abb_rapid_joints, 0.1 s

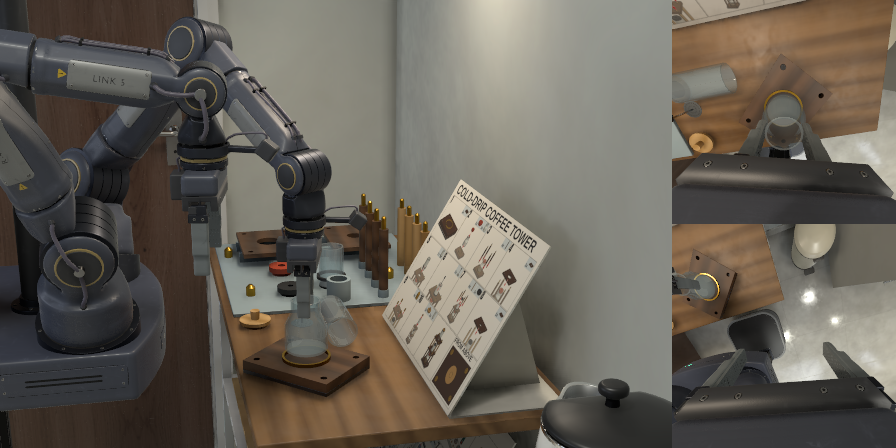R joints -2 -22 -10 119 -24 80 7, 241 -336 293, 0 0 -100, -20 -98 0, 110. L joints -43 55 1 85 -18 55 41, 408 -124 123, 0 0 -100, -25 -97 1, 49. Torso joints 505. Base. Camera 172 -1631 712, 18 94 -28, 98 -19 -1
T_ROB_R: MoveAbsJ [-1.5,-22.0,-10.1,119.3,-23.8,80.3,7.4], vmax, fine, tool0;
T_ROB_R: g_MoveTo 110.0;
T_ROB_L: MoveAbsJ [-43.0,54.9,0.5,85.0,-17.8,55.3,40.7], vmax, fine, tool0;
T_ROB_L: g_MoveTo 48.7;
Set_torso [505.0];
Set_base [0.0,0.0,0.0];

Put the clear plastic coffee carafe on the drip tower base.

T_ROB_L: MoveAbsJ [-42.8,55.2,0.4,85.3,-17.9,54.8,40.7], vmax, fine, tool0;
T_ROB_L: g_MoveTo 38.4;
